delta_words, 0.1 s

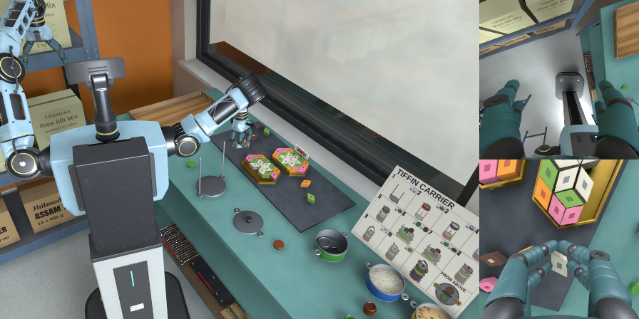R 88 1015 1381, 11 99 -7, -60 0 -80, 0, tips 19 -8 129, 19 6 128, -19 19 131, -19 -18 131. L -657 644 1309, 0 100 0, 94 0 35, 112, tips 19 66 131, 19 -66 131, -19 -66 131, -19 66 131. Base. Camera 1083, 5 62 78, 100 -8 0

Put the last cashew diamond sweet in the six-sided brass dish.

R right 22 up 5 near 38 ccw 12 tipright 1 open 6t500496502i500505502m500497499r500504499 L right 0 tipaway 0 B500500500
